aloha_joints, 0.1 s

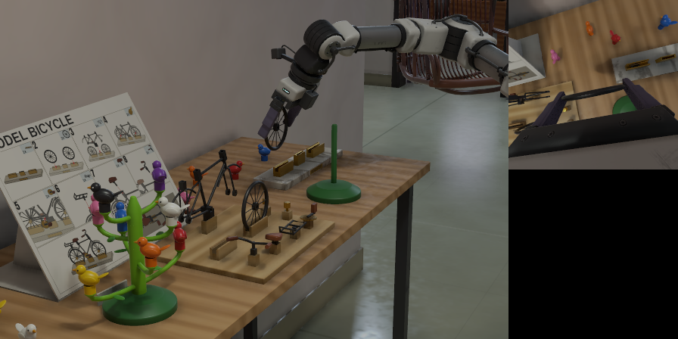R joints 45 103 -82 106 -102 80 66, 816 82 174, 50 -1 -87, -2 -100 -1, 103. Torso joints 569. Camera -1 1675 637, 46 -84 -30, -88 -48 -2
[0.782, 1.803, -1.435, 1.859, -1.776, 1.404, 1.150, 0.94, 0.569]

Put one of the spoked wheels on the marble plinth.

[0.870, 1.768, -1.449, 1.829, -1.790, 1.358, 1.045, 0.85, 0.569]
